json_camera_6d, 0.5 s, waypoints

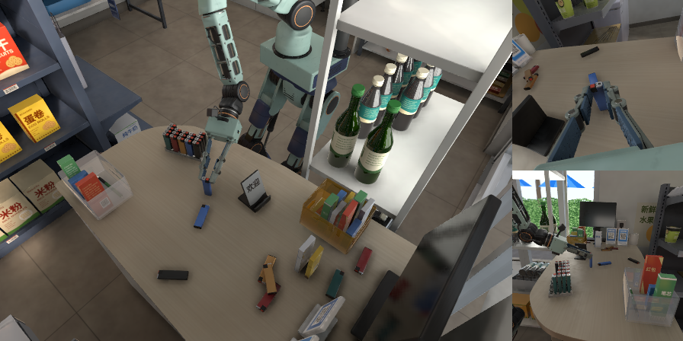R -142 13 1013, -28 93 -22, -95 -24 20, 23. Base. Camera 866, 0 -63 -77
{"arm": {"position": [-0.142, 0.013, 1.013], "rotation": [-0.136, -0.270, -0.953, -0.950, -0.237, 0.203], "gripper": 0.023}, "base": [0.000, 0.000, 0.000]}

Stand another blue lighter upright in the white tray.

{"arm": {"position": [-0.143, 0.014, 1.015], "rotation": [-0.135, -0.265, -0.955, -0.951, -0.237, 0.200], "gripper": 0.041}, "base": [0.000, 0.000, 0.000]}
